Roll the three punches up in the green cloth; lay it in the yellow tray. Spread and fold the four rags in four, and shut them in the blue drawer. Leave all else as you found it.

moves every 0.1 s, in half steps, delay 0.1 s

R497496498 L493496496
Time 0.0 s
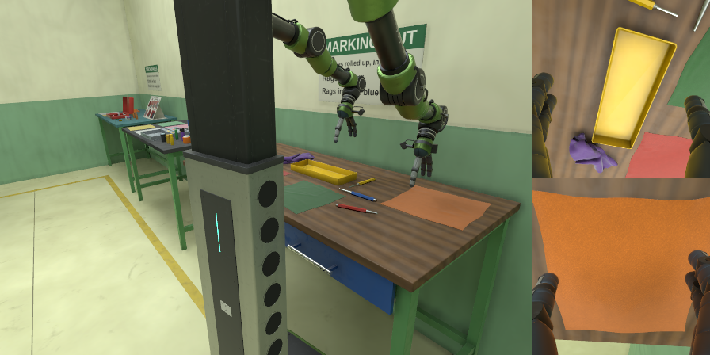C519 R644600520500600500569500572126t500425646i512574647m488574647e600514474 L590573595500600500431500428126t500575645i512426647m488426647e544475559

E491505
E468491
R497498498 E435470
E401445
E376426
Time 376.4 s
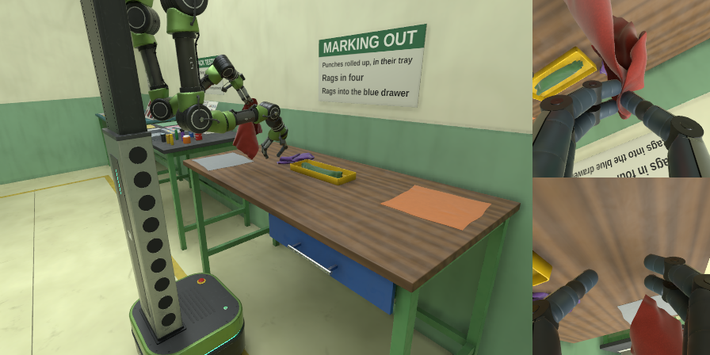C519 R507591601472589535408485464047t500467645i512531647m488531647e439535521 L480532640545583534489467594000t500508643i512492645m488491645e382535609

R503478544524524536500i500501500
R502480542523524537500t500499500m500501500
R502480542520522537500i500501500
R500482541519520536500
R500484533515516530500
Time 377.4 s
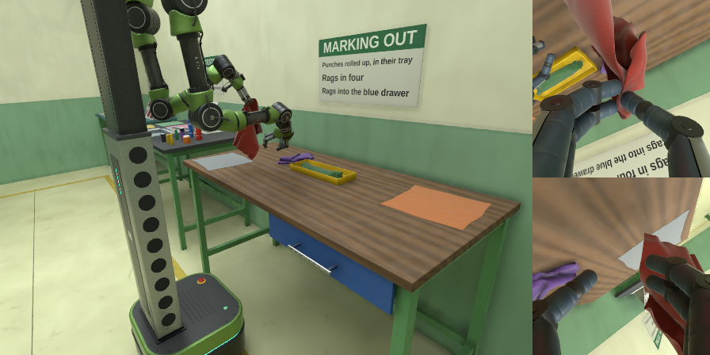C519 R507586613454566559412458478048t500467645i512532647m488532647e447535526 L480532640545583534489467594000t500508643i512492645m488491645e382535609

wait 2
R499498499
hold
R497496500 L497498500503504500500
R497494500 L497498500506506503500
R496488502501498499500 L497500500509514505500
R494484503501496496500 L499498499512518508500
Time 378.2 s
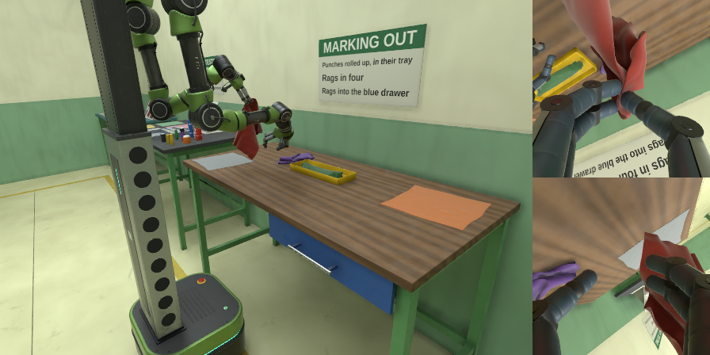C519 R507585614454566559412458478048t500467645i512532647m488532647e447535526 L480532640544583535492465593000t500508643i512492645m488491645e381535609

R492480503 L499500499513524509500
R492480503501496496500 L499498499515526511500
R492480503501496496500 L497500500515528511500
R493478505501496496500 L496498499515528511500
R493478505501496496500 L497498500515528511500
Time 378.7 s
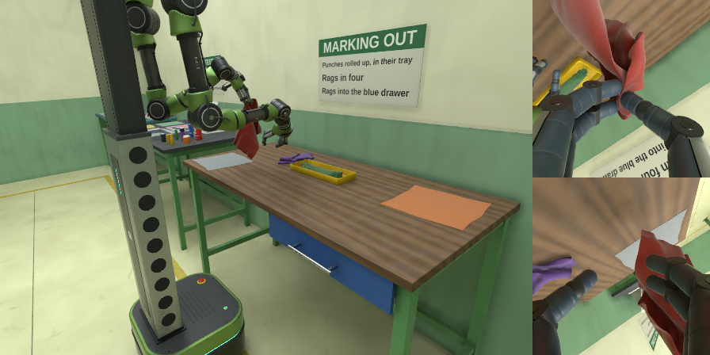C519 R506581614454567558411461475048t500467645i512532647m488532647e446535526 L480532640544583534511457589000t500508643i512492645m488491645e378535609

R493478505501496496500 L499498499515528511500
R492478503503496494500 L499500499515528511500
R490478505503494494500 L499500499516528509500
R490478505 L497498500516528509500
R490478505501496496500 L496498499517528511500
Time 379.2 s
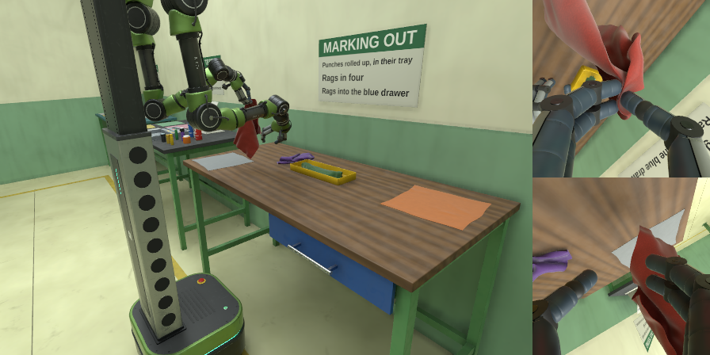C519 R505577615455568558411465472048t500467645i512532647m488532647e445535526 L480532640545583534531450580000t500508643i512492645m488491645e373535609

R493478505501496496500 L496498499516530512500
R493478505501496496500 L499498499515528511500
R493478505501496496500 L499498499515528511500
R494480503501496496500 L499500499513526509500
R493484502501496496500 L497500500512522508500
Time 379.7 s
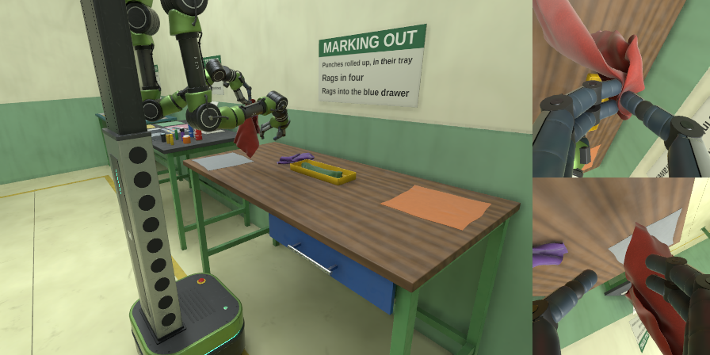C519 R504573616455569557411467469048t500467645i512532647m488532647e445535525 L480532640545583534550445567000t500508643i512492645m488491645e370535609

R494488500 L497498500509516505500
hold
R497496500
L497500497501502501500
hold
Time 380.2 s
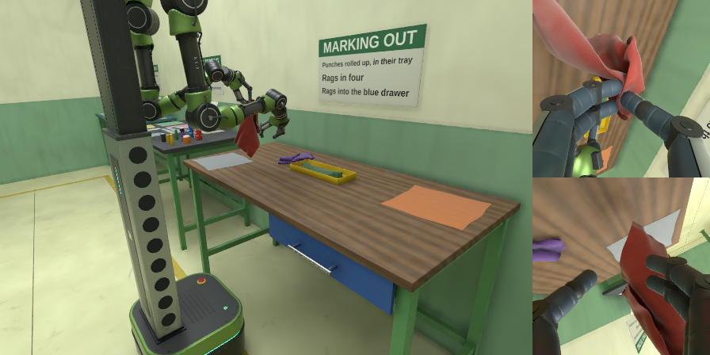C519 R503572617456569557411469468048t500467645i512532647m488532647e445535525 L480532640545583534556444561000t500508643i512492645m488491645e368535609

hold
R499498499
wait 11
R496494504
R492488509t500501500i500499500
R488480516t500504500i500497500m500497500
R484476520t500502500
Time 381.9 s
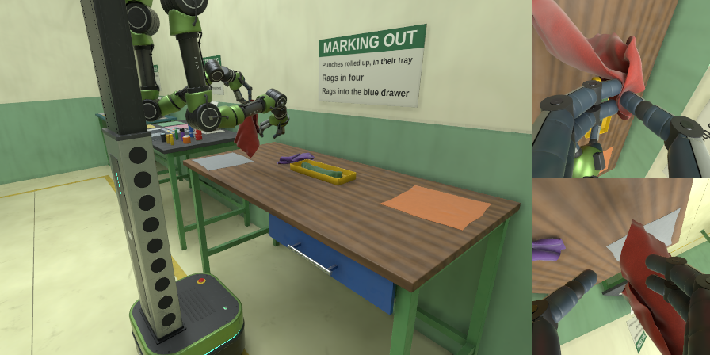C519 R503571617456569557411469468048t500467645i512532647m488532647e445535526 L480532640544583534556444561000t500508643i512492645m488491645e368535609

R481472526t500504499i500497499m500496499
R480470528t500501500i500498500m500498500
R480470528t500503500i500498500m500498500
R481470526t500501501
R484474523t500503500i500498500m500498500 L499498499
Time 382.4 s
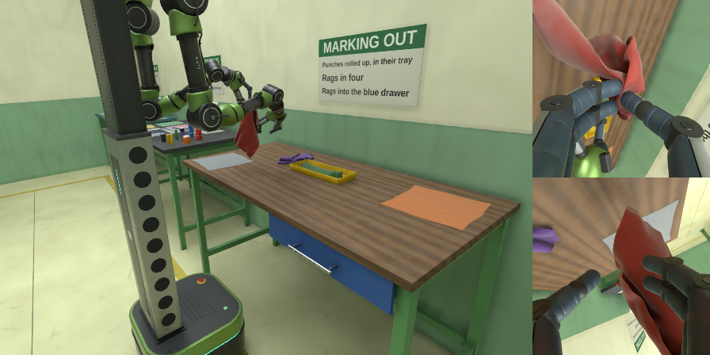C519 R499566623456569557411469468040t500471645i512528646m488529646e446535527 L480532640544583534556444561000t500508643i512492645m488491645e368535609

R488478519t500499500i500499500m500499500
R492486512t500499500i500500501
Rt500499500i500501500
hold
hold
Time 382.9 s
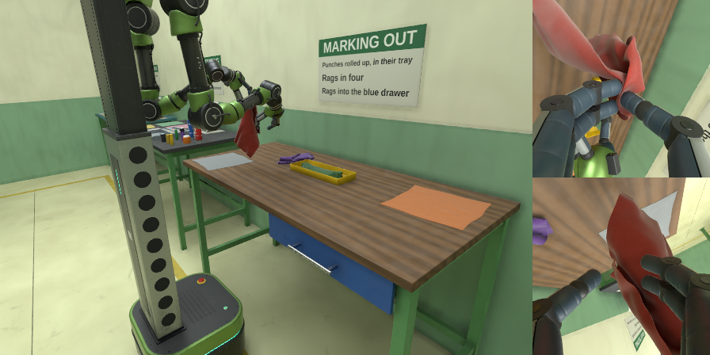C519 R498562626456569557411469468039t500471645i512528647m488528646e447535528 L480532640544583534556444561000t500508643i512492645m488491645e368535609

hold
R502500489 L503498497
R509502476 L508500494
R521506457 L515500489
R530506441 L523502486
R538508426 L529502483
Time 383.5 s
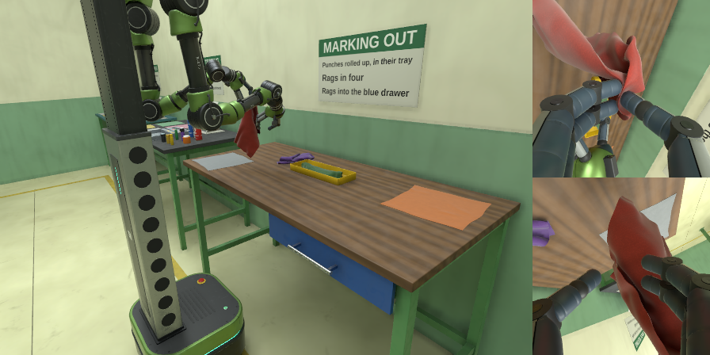C519 R500563622456569557411469468040t500471645i512528646m488528646e446535527 L482532639544583534556444561000t500508643i512492645m488491645e370535609

R539508422 L530502482
R541510420 L532502480
R541512420499500499500 L535502480
R539516422496502499500 L541502476499498499500
R536522425490504499500 L551502471497498500500
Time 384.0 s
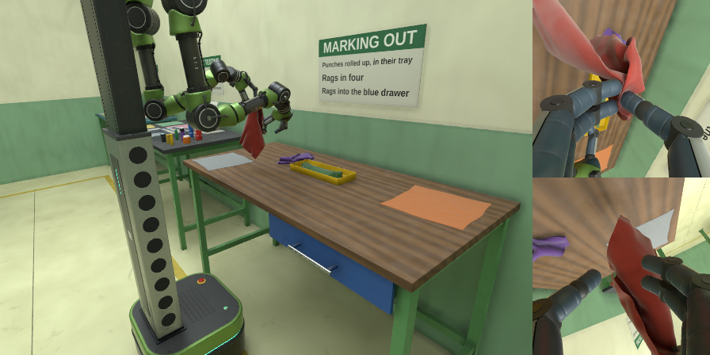C519 R508565607456569557410469468040t500471645i512528646m488528646e445535524 L489533636544583534556444561000t500508643i512492645m488491645e377535609

R535528426487506499500 L561502466496496499500
R534530428484508499500 L568502462494496500500
R532532426483510498500 L572502460494494500500
R531534428483510498500 L573502459494494500500
R531534428483510498500 L575502457496494499500
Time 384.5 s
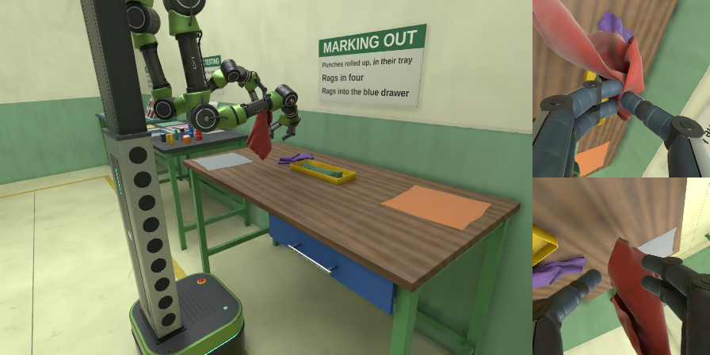C519 R515570594458574553409467475040t500471645i512528646m488528646e444535524 L500534630543584533555446564000t500508643i512492645m488491645e388534608

R531534428483510498500 L573502459496494499500
R531534431483510498500 L573502459494494500500
R530532432483510498500 L568504462494494500500
R525528444486510498500 L550514470494496500500
R519522455489508498500 L527528479496496502500
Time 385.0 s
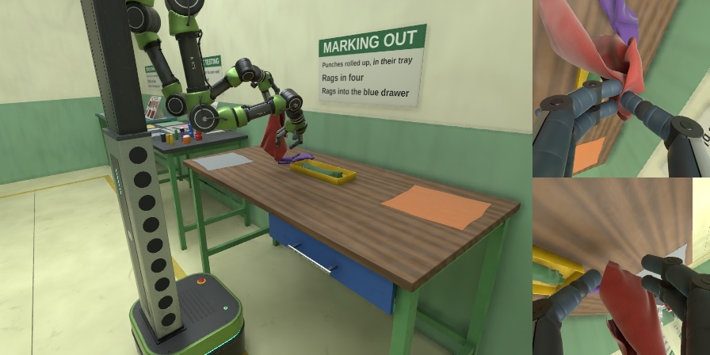C519 R523578578463580547407466486040t500471645i512528646m488528646e445535523 L517535621542585532552449569000t500508643i512492645m488491645e406529604

R510516474 L497546492494498503500
R504510487 L475560501496500504500
R497508497 L456568509496500504500
R494506503499500499500 L449572511496500504500
R492508509497500497500 L445570512495500506500
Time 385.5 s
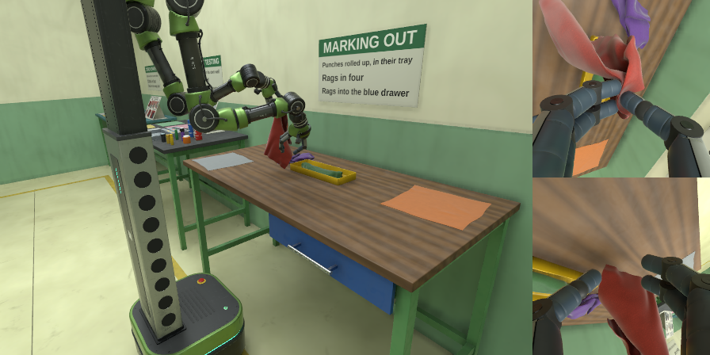C519 R525581574465582544407466490040t500471645i512528646m488528646e445535523 L515545620539587530552452571000t500508643i512492645m488491645e401530604

R489510515496500496500 L441568514495500506500
R487512520496500496500 L438564514495500506500
R484514523494500495500 L435562514496500507500
R483516525494500495500 L434562516496500507500
R483516525494500495500 L434562516496500507500
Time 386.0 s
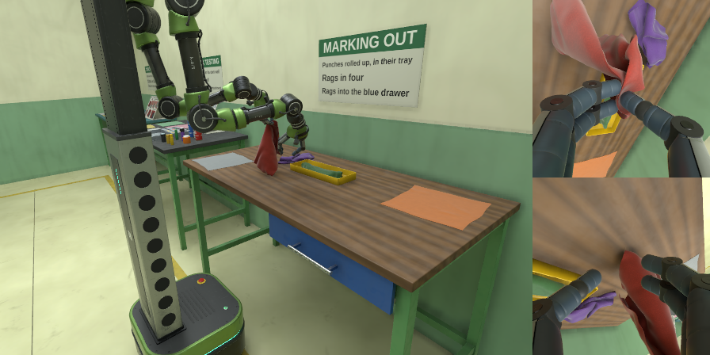C519 R523584577467585542406468491040t500471645i512528646m488528646e443535523 L504559622535589527554457572000t500508643i512492645m488491645e389534607

R483516525494500495500 L434562516495500506500
R483514525494500495500 L434562516495500506500
R481514526493500496500 L433560514495500506500
R481514529494500495500 L433560514496500507500
R481514529493500496500 L431556513496500507500
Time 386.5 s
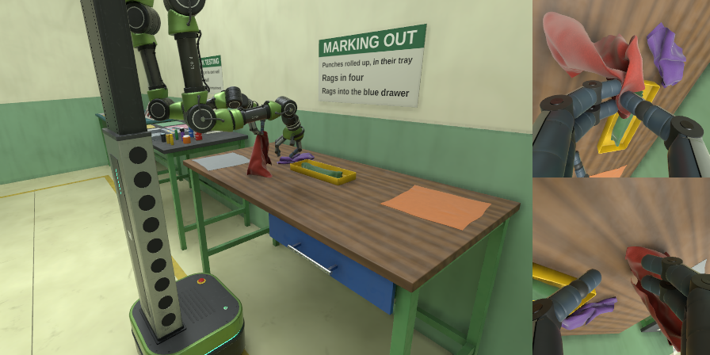C519 R520587582470587538405471492040t500471645i512528646m488528646e442535522 L491571625532592524556462574000t500508643i512492645m488491645e377535609

R480514531494500495500 L428556513496500507500
R479514532494500495500 L428554513495500506500
R477514531494500495500 L427554514495500506500
R477514531494500495500 L428554513493500507500
R477512531494500495500 L428554513495500509500
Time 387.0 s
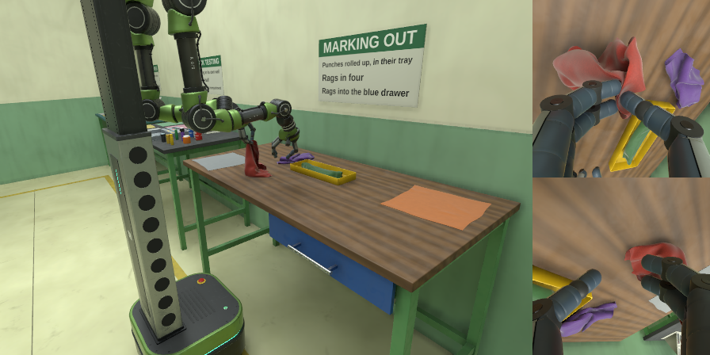C519 R517591588473590534404474493040t500471645i512528646m488528646e441535522 L477582628527594521557467575000t500508643i512492645m488491645e365535610

R477514534491502495500i500499500 L428554513496500507500
R477514534491504495500t500502500i500497500m500498500 L427552514495500506500
R476514538488506495500t500504500 L426550513495500506500
R475514539488508495500t500503500i500497500m500497500 L423548513495500506500
R475514539488510495500t500504499i500497500m500497500 L423546513497500506500
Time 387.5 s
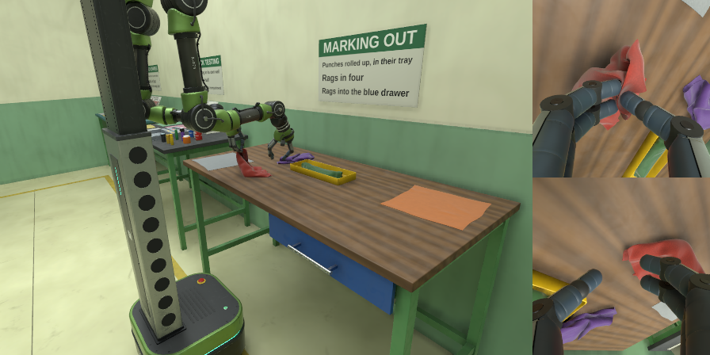C519 R512594595477593529403477497035t500473645i512526646m488526646e442535523 L463593630523596517559472576000t500507643i512492645m488491645e353533610

R475514539488512495500t500509498i500493499m500493499 L426544513497500506500
R480512533490510496500t500502500i500499500m500499500 L437538510
R484510526491508498500t500505499i500496499m500496499 L451528506497500503500
Rt500497502i500501501m500501501 L469518504
R495502506t500497501
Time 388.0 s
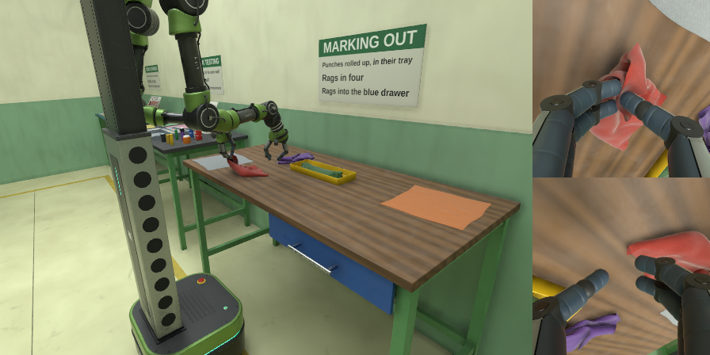C519 R508596601481595523402480505025t500479644i512521646m488521646e444535525 L451601632520597515560476577000t500507643i512492645m488491645e345531609

L493502499
Ri500501500
hold
hold
hold
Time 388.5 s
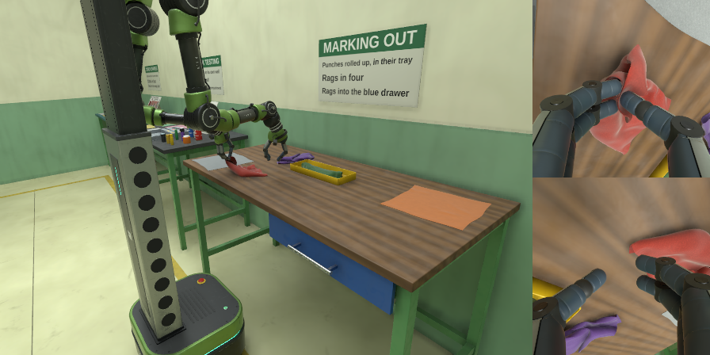C519 R508597602481596523402480505030t500476646i512523647m488523647e444535526 L449602632520597515560476577000t500507643i512492645m488491645e344530609

hold
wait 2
R494500503499500499500 L496502499500500497500
R491502510 L491504498500500494500
R481504521496500496500 L484510499500502489500
R476504529494500495500 L477512498501504484500
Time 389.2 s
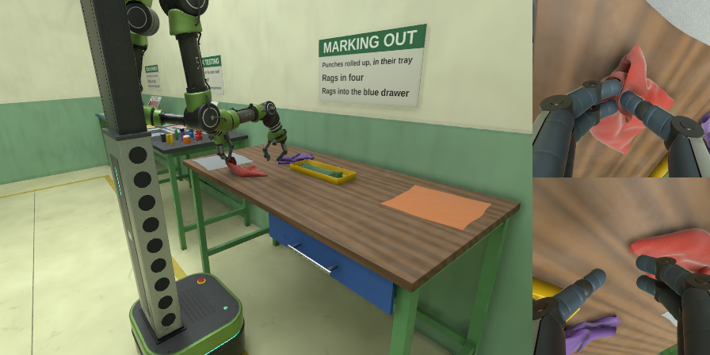C519 R507597603482596522402481506030t500476646i512523647m488523647e444535526 L449602632522596515559475577000t500507643i512492645m488491645e343530608

R473506535493500493500 L474516498501504479500
R470506538493500493500 L472518498501504479500
R470508538493500493500 L472518498501504479500
R470506538491500495500 L473518497501506479500
R470508538491500495500 L473518497501506479500
